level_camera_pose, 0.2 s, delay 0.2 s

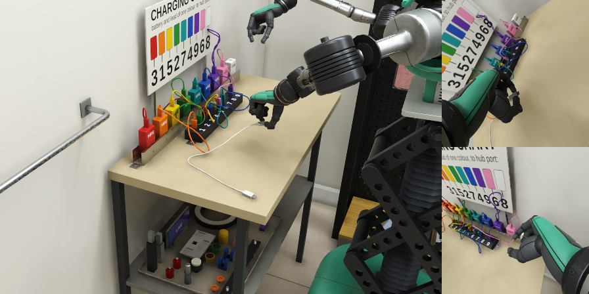R 145 561 1722, -15 79 -60, -96 2 27, 12, tips 15 27 125, 15 66 126, 7 43 74, -10 40 66, -22 39 60. L 143 682 1318, -22 98 3, 47 13 -87, 3, tips 18 -34 106, 18 -58 108, 7 -45 63, -10 -43 56, -22 -41 51. Base. Camera 744, 2 50 87, 100 -4 0
R536640680485579440404502527012t500500500i500500500m500500500r500500500l500500500 L536670580478598503547513413003t500500500i500500500m500500500r500500500l500500500 B500500500

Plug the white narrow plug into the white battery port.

R544638669500575434400500500012i500499500 L537666589462591515522525406000t501497498i501505497
